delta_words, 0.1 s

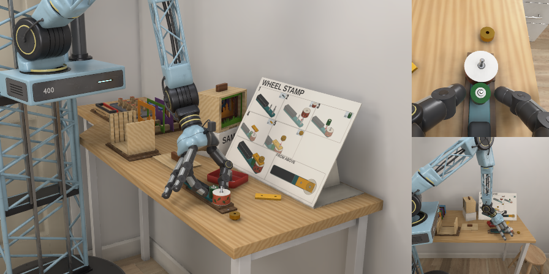R 18 566 1362, 31 76 -57, -86 -3 -51, 37, tips 0 -31 176, 30 120 161, 0 29 178, -30 124 157. Base. Camera 609, 0 30 95, 100 0 0

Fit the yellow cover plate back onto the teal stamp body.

R up 17 ccw 1t500501500i500503497m500500500r500501500 B500500500
